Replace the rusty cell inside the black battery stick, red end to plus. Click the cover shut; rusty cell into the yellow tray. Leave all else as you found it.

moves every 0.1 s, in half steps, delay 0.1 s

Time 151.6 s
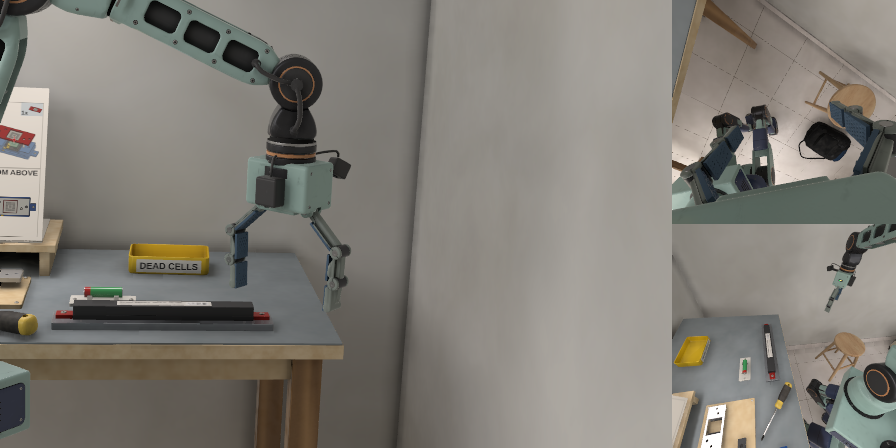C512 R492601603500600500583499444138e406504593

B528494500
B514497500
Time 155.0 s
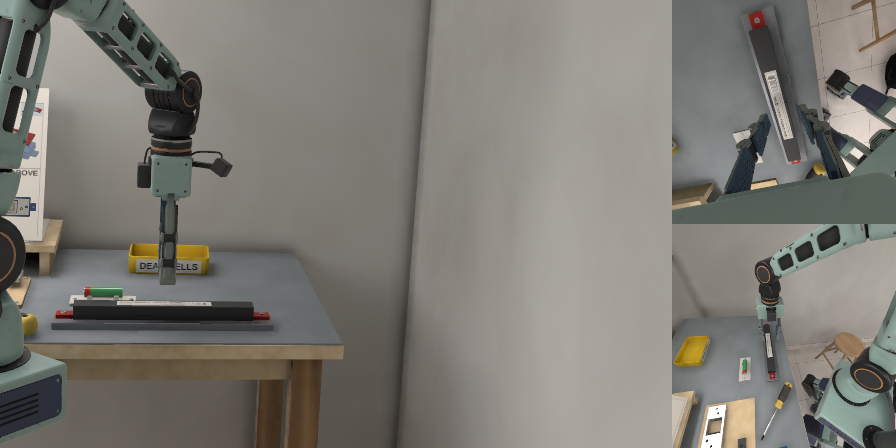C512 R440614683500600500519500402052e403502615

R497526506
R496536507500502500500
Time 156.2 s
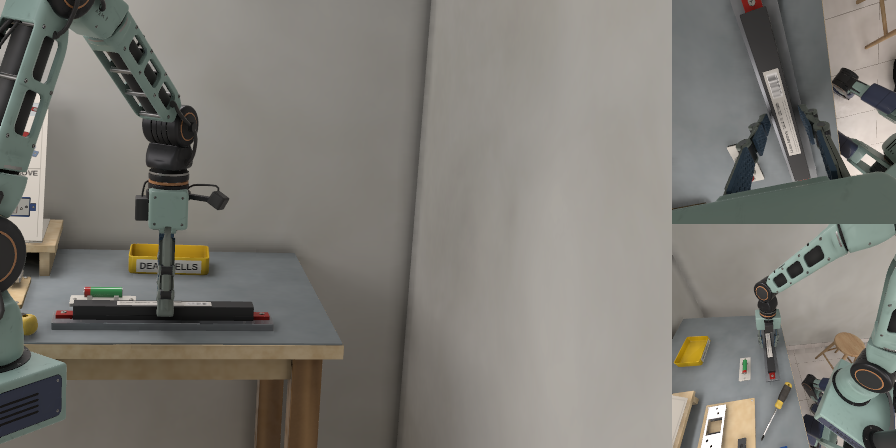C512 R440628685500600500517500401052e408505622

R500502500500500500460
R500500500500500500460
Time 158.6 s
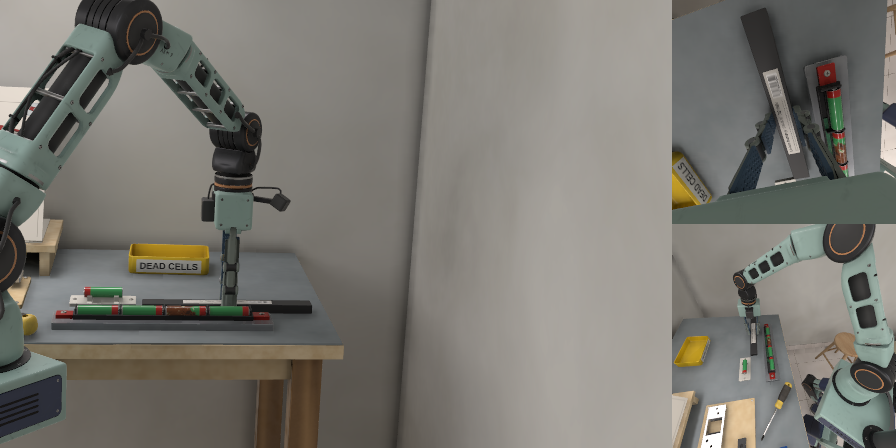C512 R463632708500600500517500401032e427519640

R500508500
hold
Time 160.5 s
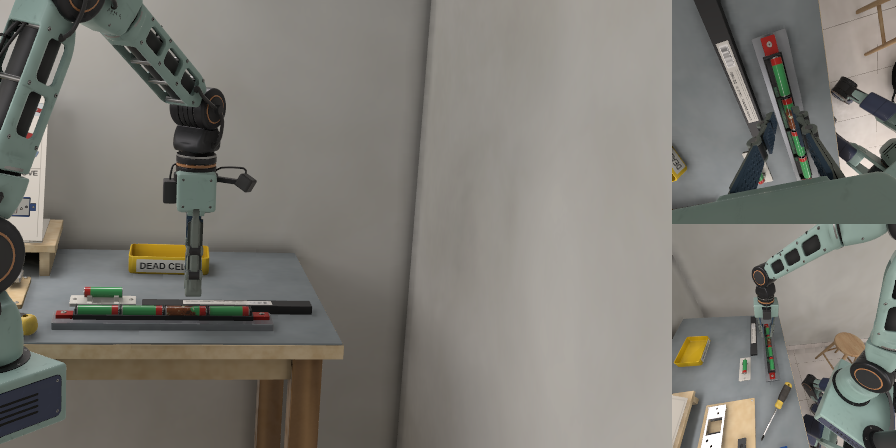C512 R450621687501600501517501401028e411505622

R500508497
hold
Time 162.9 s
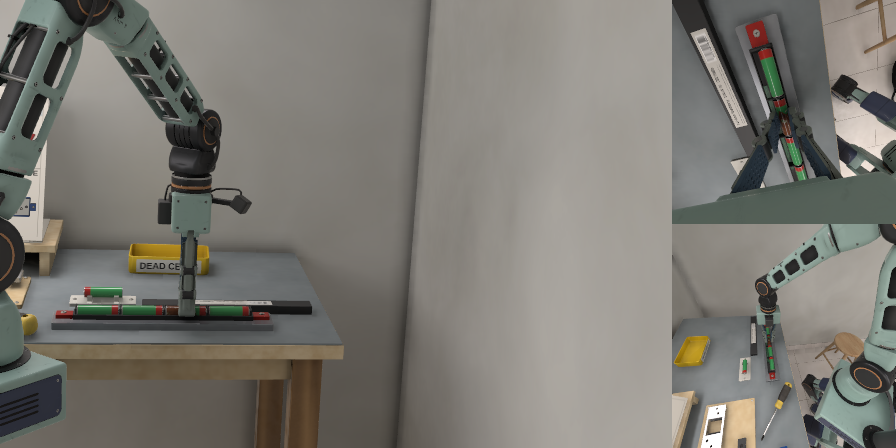C512 R448629685500600500517500401017e414507623

R499468504
R499458513
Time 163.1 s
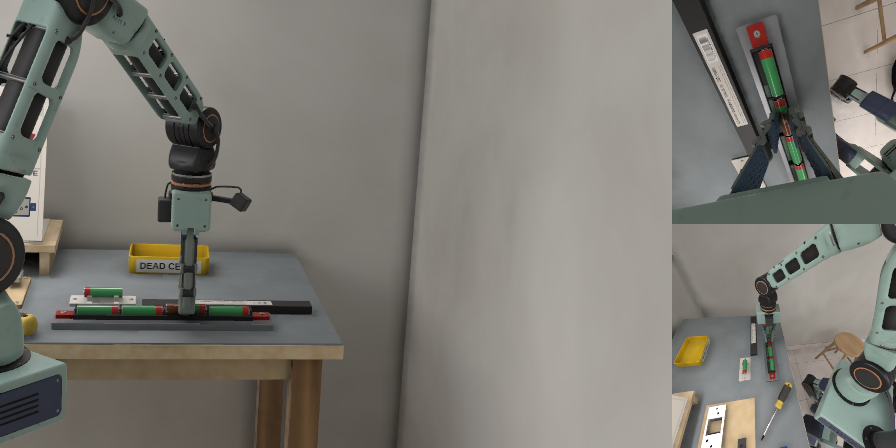C512 R448627685500600500516500401017e413506623

R496458535500504500500
R490468561501506501500
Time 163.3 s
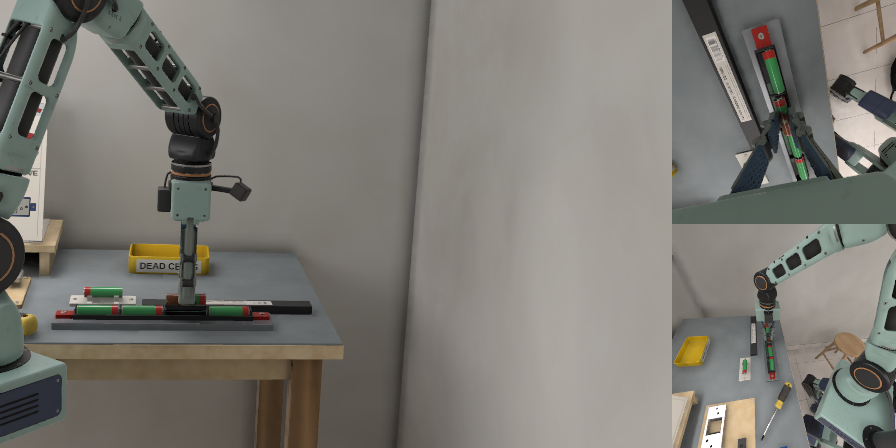C512 R448623686500600500517500401017e412506622

R486482585503508500500
R483490602504510499500
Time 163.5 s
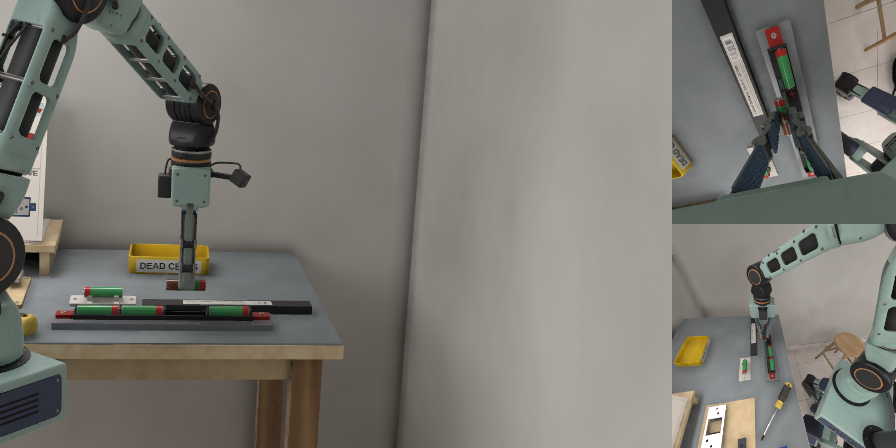C512 R447619691500600500515500401017e412507624

R483494610506510500500
R485494609506510500500
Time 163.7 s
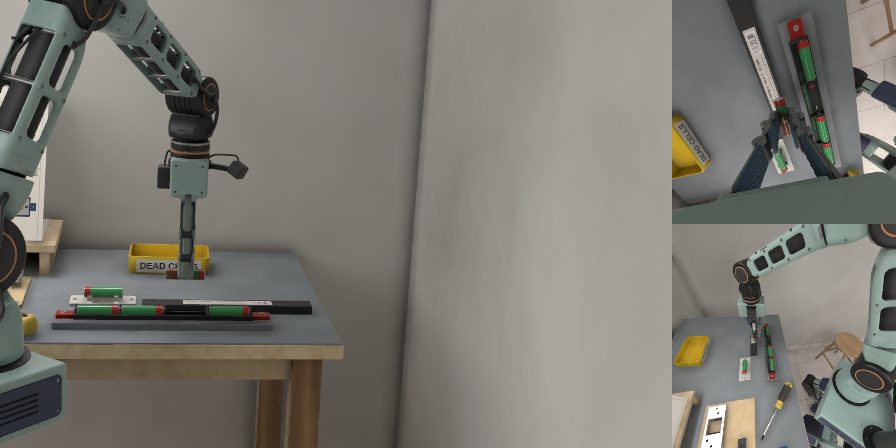C512 R445617704500600501510501401017e415509630

R485496609506510500500
R483500608506510500500
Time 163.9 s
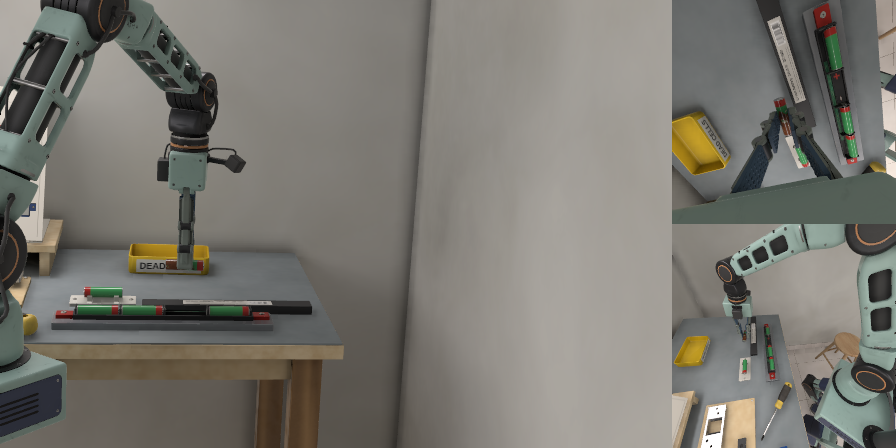C512 R444617716500600503506503400017e417513638

R482504609506510500500
R483506610507510499500
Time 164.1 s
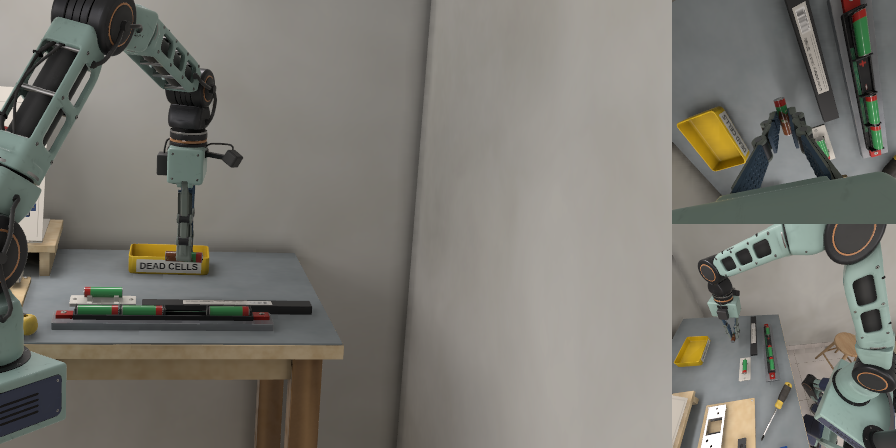C512 R442617728500600504503504400017e418518646

R485508609507510499500
R485510606506510500500
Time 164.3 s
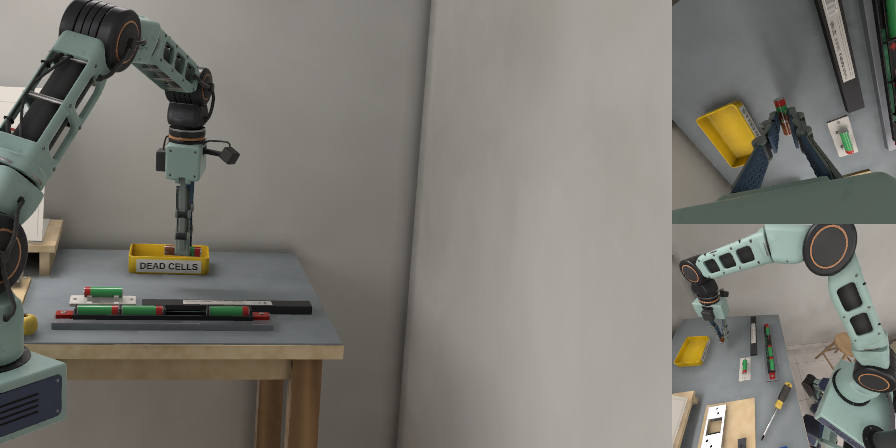C512 R440617740500600506499506400017e418525654

R485510603506510500500
R486508596506508500500
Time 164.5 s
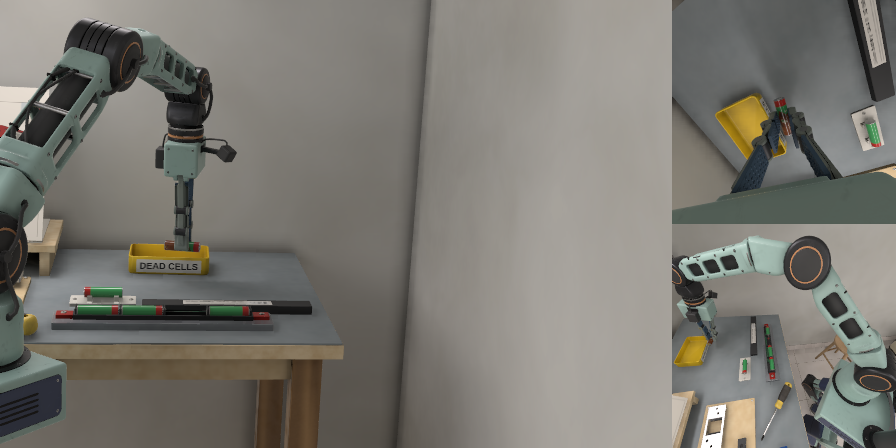C512 R438618752500600507495507400017e418533663

R489504574506506500500
R494504545504504499500
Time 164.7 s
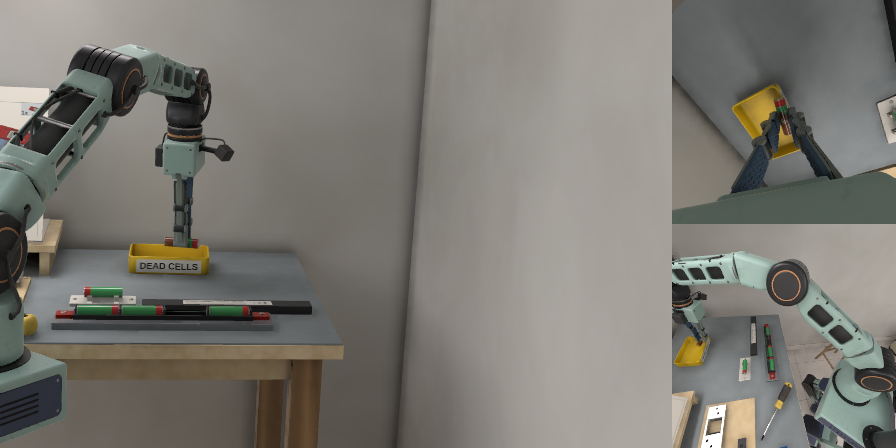C512 R436619760500600508492508401017e416544672

R499500521
hold
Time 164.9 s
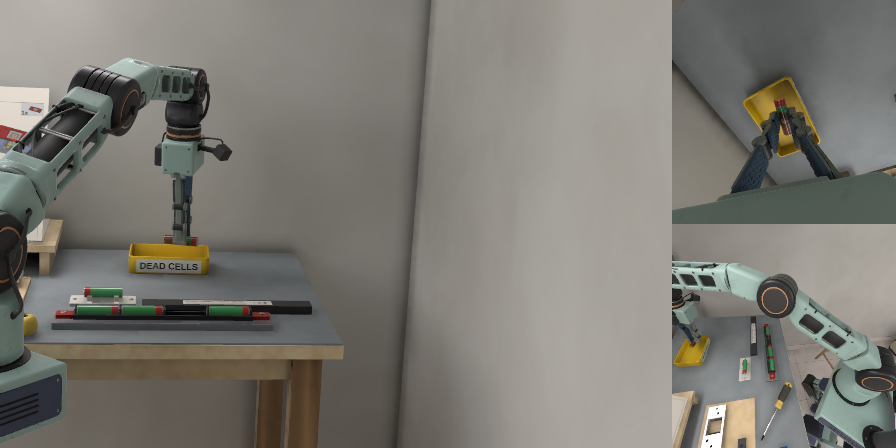C512 R435620768501600509490509401017e415550676

R501498501
hold
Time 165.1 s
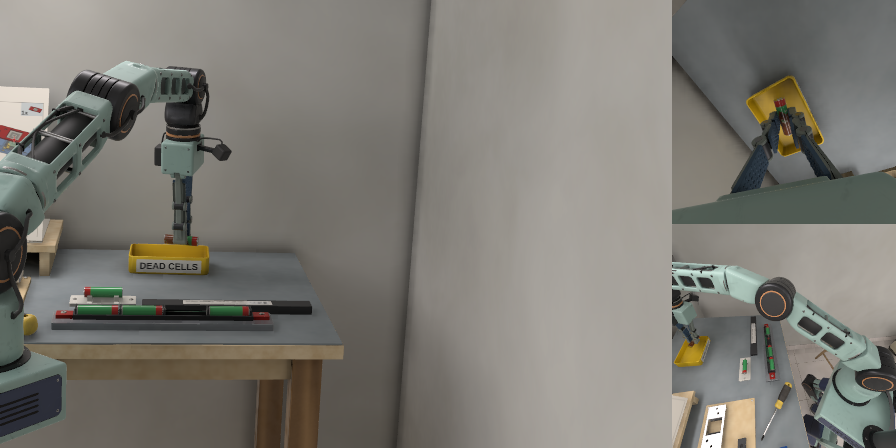C512 R435620769501600510490510401017e414551676

hold
R499508501
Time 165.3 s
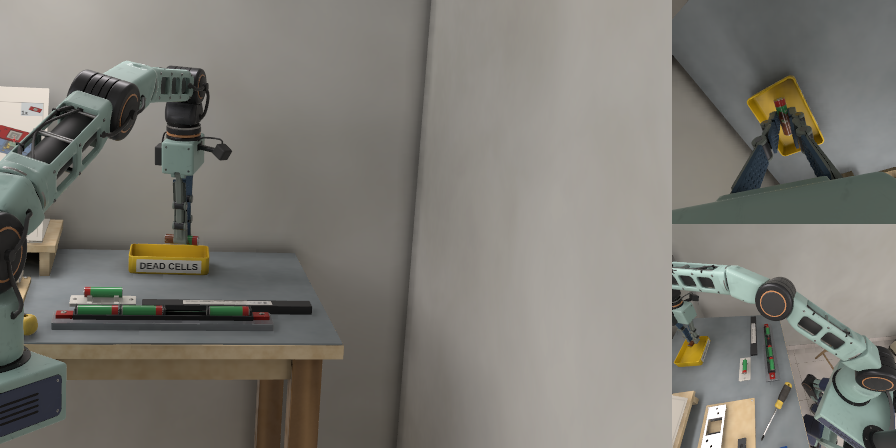C512 R435620769501599510490510401017e415551676

R497518506
R496532507
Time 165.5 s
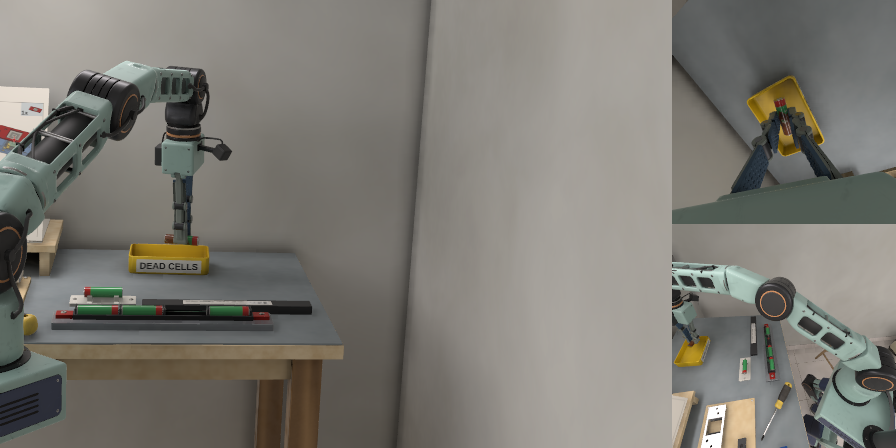C512 R435620769501599510490510401017e415551676

R497540506
R499540504
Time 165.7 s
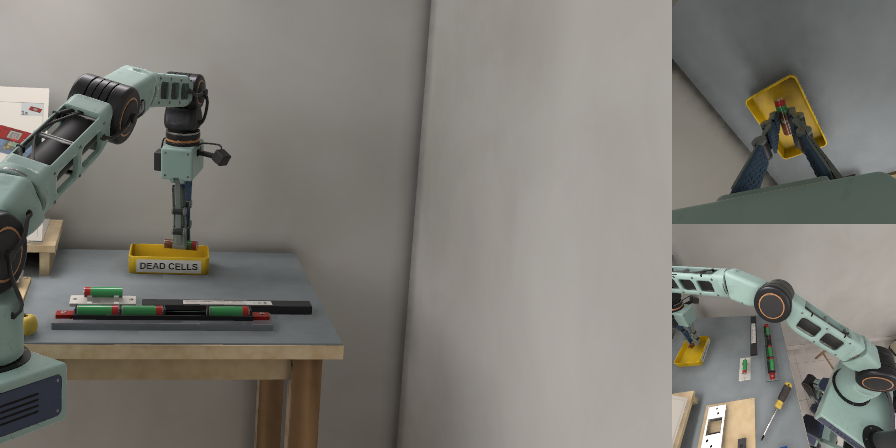C512 R435623770501599510490510401017e414553677

R499532504
R499522501
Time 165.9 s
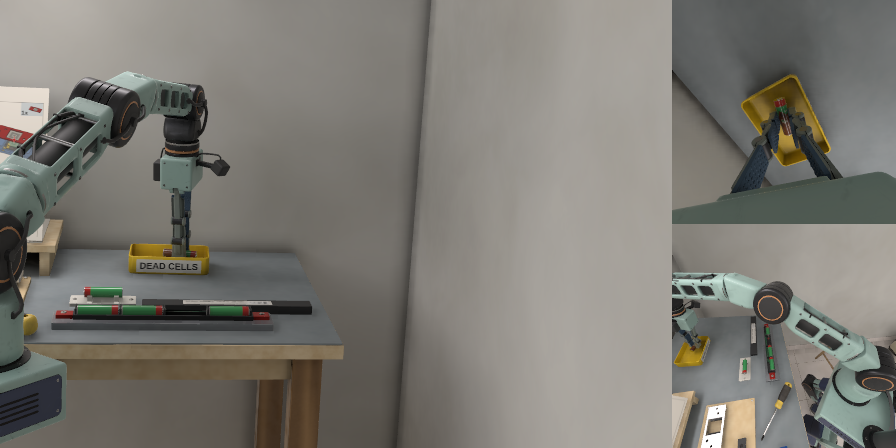C512 R435627770501600510490510401017e415554678

R500512500500500500511
hold
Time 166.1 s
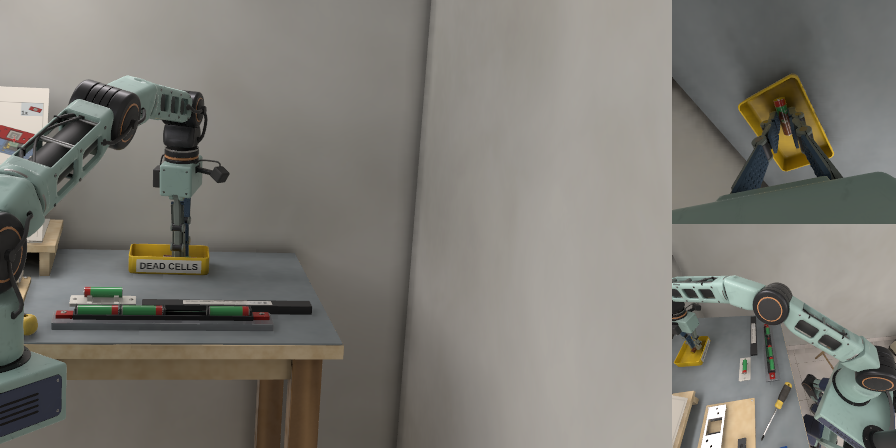C512 R434631771501600510490510401017e415555678

hold
hold
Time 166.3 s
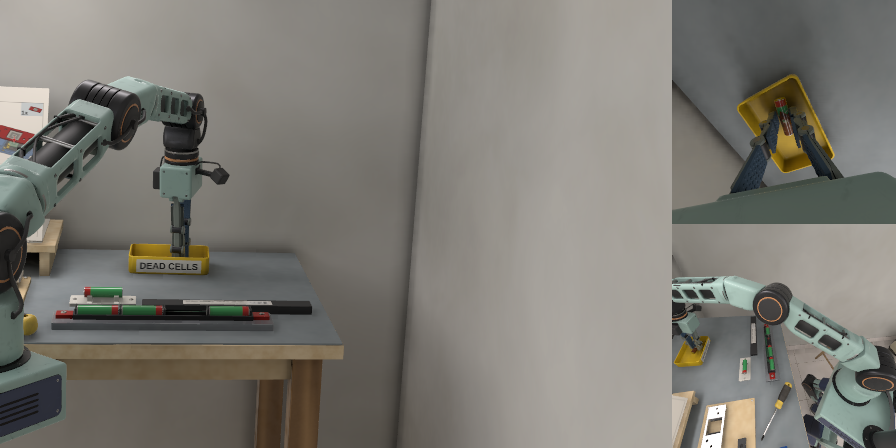C512 R434631771501599510490510401021e415555678

hold
hold
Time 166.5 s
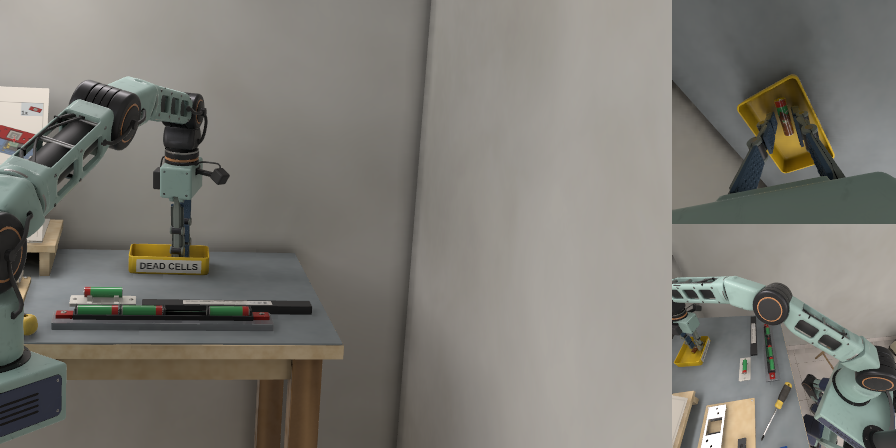C512 R435631771501599510490510401028e415555678

R500490500
R499476499
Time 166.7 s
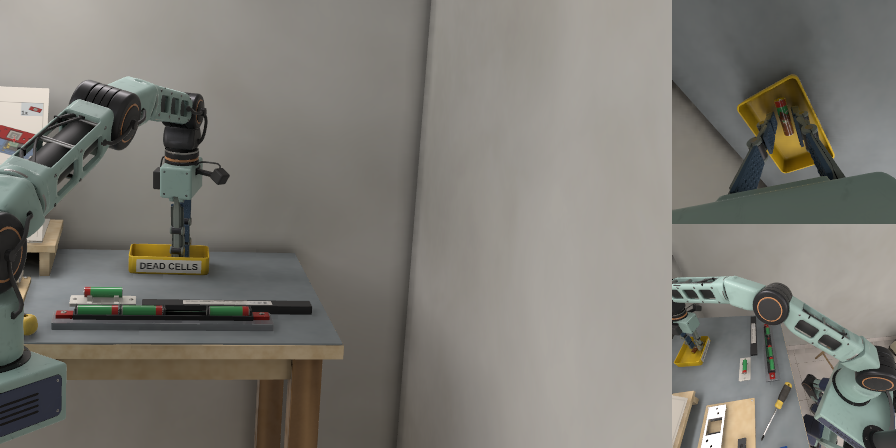C512 R435631771501599510490510401028e415555678

R499458496
R494448489500498500506
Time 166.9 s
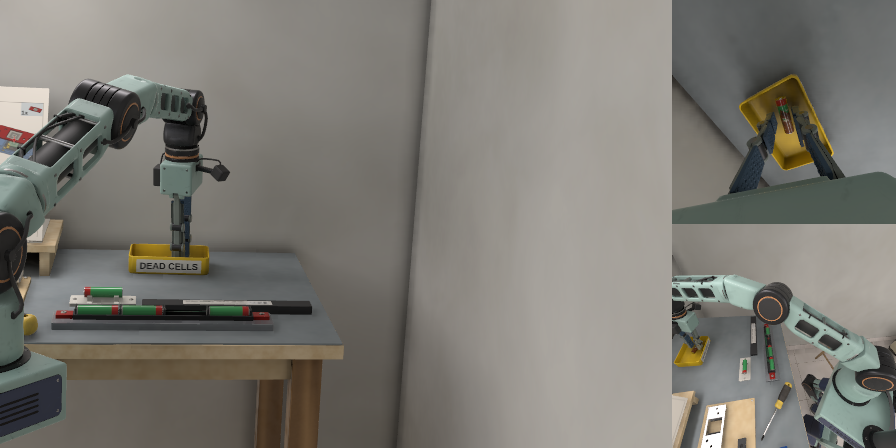C512 R434629771501599510490510401028e414554678

R486454466500496500500
R474472438497492500500e504410445
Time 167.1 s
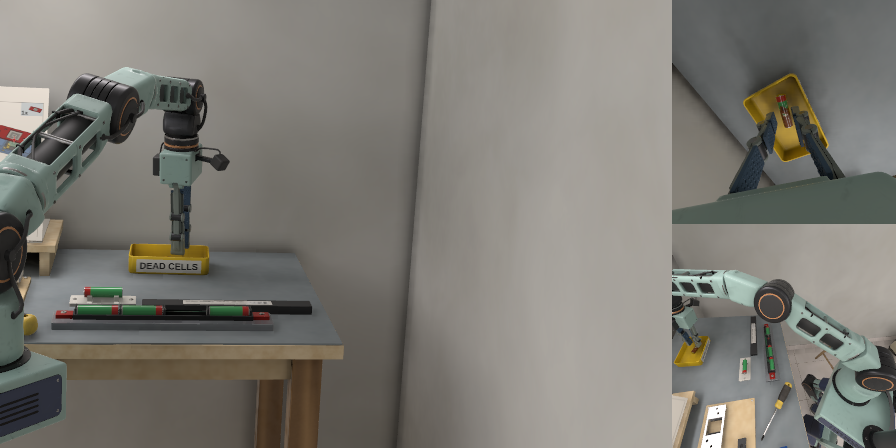C512 R434623770501599510490510401031e414551677

R467484414494490500500
R463494401494488500500
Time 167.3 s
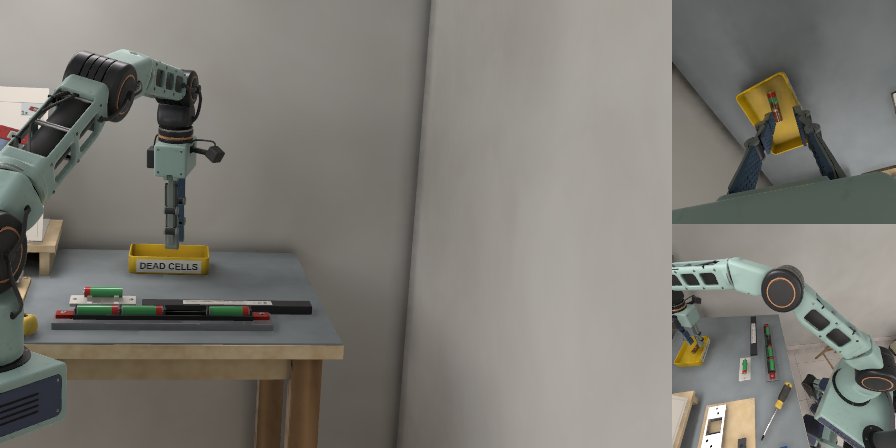C512 R431620763501600510493510401034e414541670

R459500394494486500500
R459500394493486501500
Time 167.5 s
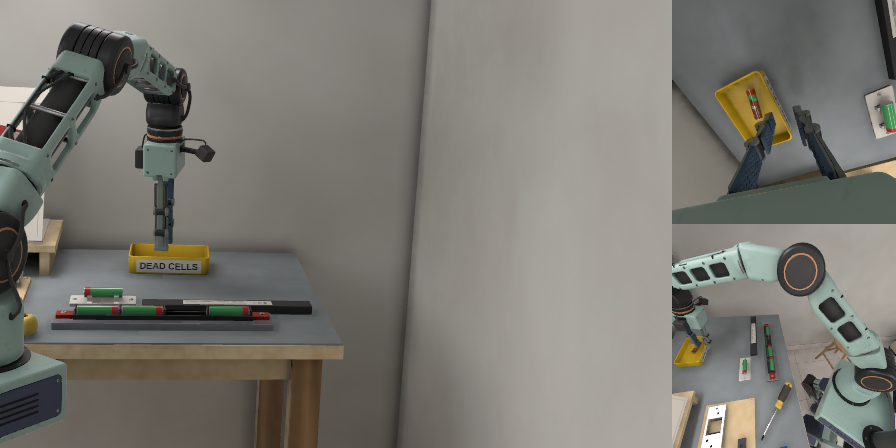C512 R427619752501600508498508400034e414530662

R459500397492488500500
R459500397492488500500
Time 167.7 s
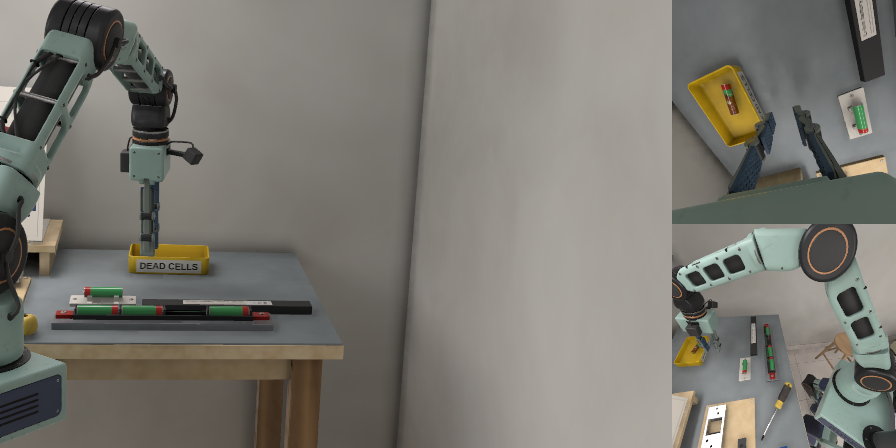C512 R424619744501600507502507400034e412522653

R457502395493486501500
R460502398493488501500
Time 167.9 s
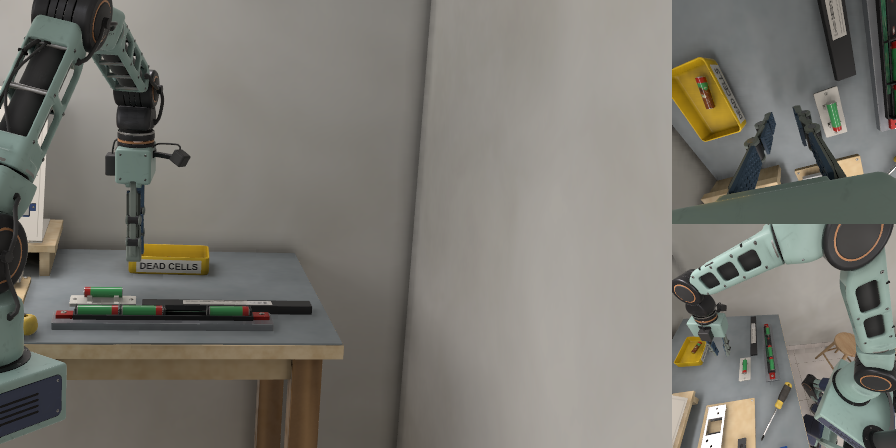C512 R418619729501600505508505400034e409515646

R469506415493490501500
R476514436493492501500
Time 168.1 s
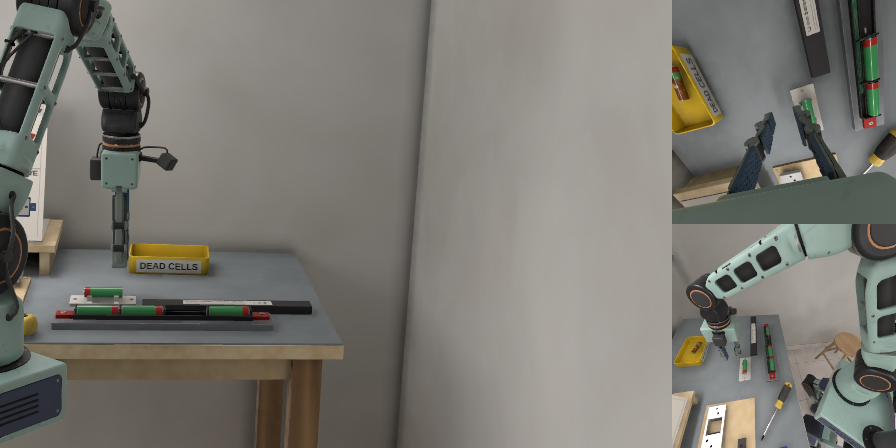C512 R414619718501600503513503401034e406510638

R486516463
R494514486497498500500
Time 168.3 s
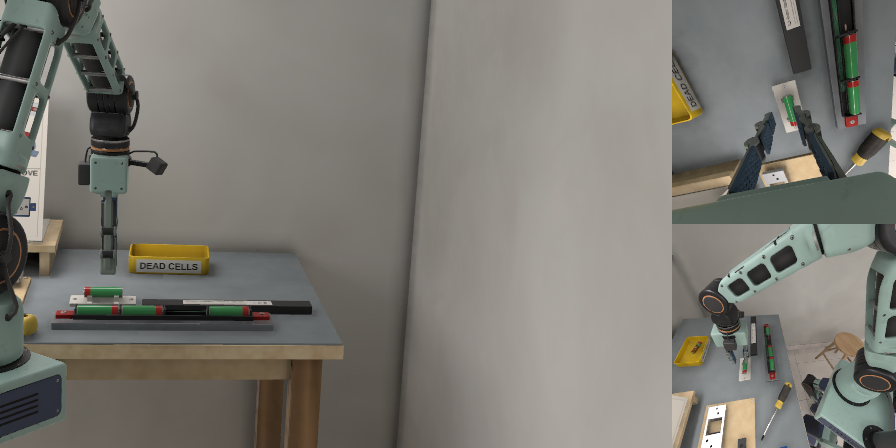C512 R411621711500600502516501401034e404508633

hold
R500504500
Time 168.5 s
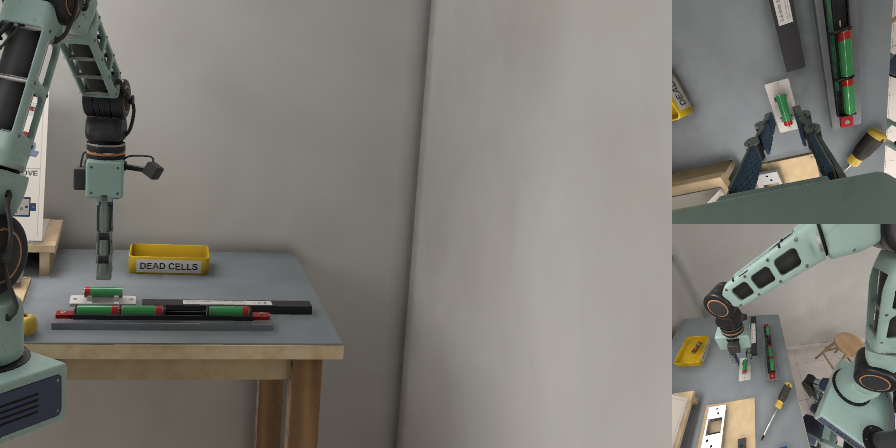C512 R410622709500600501516501401034e403508633

hold
hold
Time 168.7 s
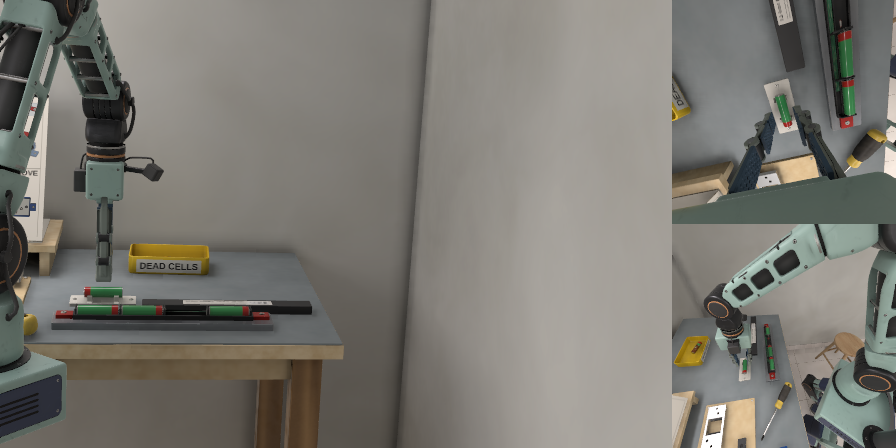C512 R410623709500600500517500401034e403508633

R500508500
R499518501499502501500
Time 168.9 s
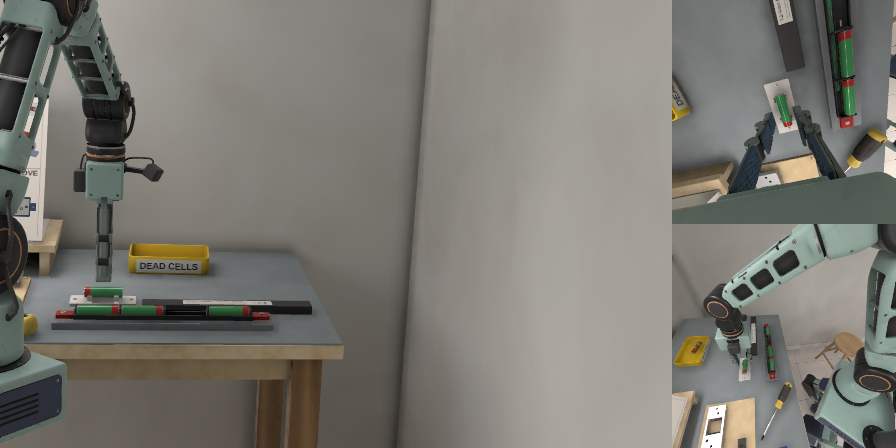C512 R410623709500600500517500401034e403508633

R499526501
R499528501
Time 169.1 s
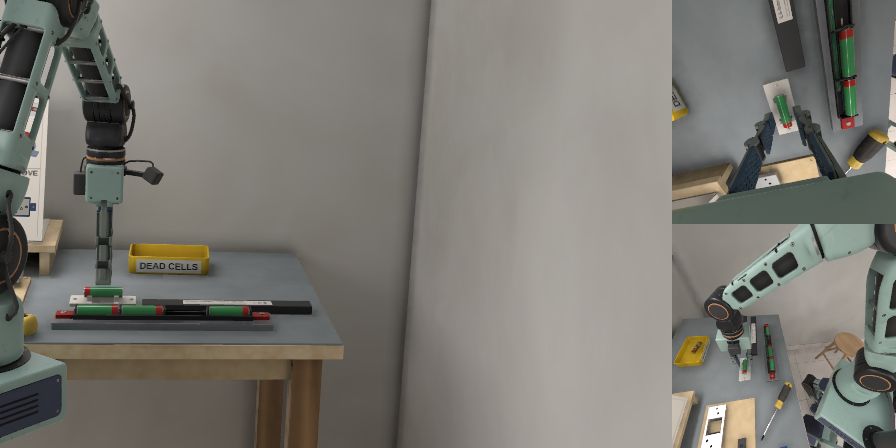C512 R410625709500600500516500401034e404509635

R499522499e511506508
R500514500
